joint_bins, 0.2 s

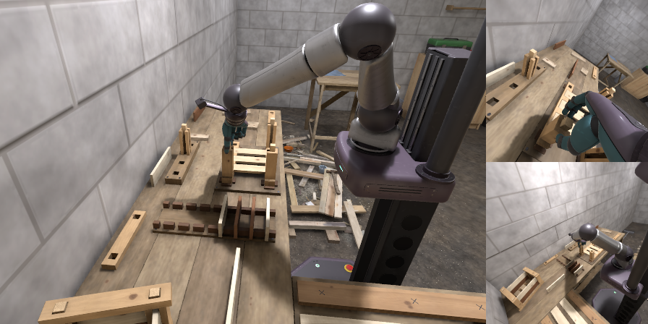R joints -55 48 -61 108 5 41 93, 507 -39 145, 11 0 -99, 2 -100 0, 38, tips 15 20 124, 24 73 125, 6 73 125, -10 40 65, -21 39 59. Torso joints 718. Base. Camera 393 834 606, 6 -86 -51, -100 -9 3

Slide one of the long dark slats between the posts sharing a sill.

133 111 121 132 115 119 105 88 128 127 128 128 131 128 128 131 128 128 128 128 128 128 128 128 128 128 128
